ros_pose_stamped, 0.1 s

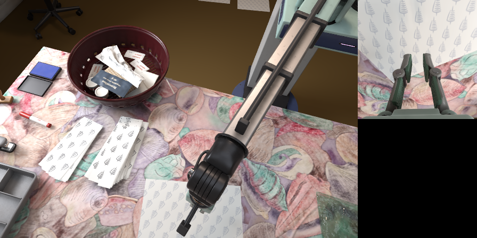R 889 -261 838, 0 0 -100, -23 -97 0, 20. Camera 1062 -284 1598, -49 -13 -86, -29 96 2
pose: {position: {x: 0.8888, y: -0.2614, z: 0.8384}, orientation: {x: 0.993, y: -0.114, z: -0.001, w: 0.001}}
gripper: {position: 0.0199}

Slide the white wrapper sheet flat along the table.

pose: {position: {x: 0.8880, y: -0.2621, z: 0.7979}, orientation: {x: 0.994, y: -0.114, z: -0.001, w: 0.001}}
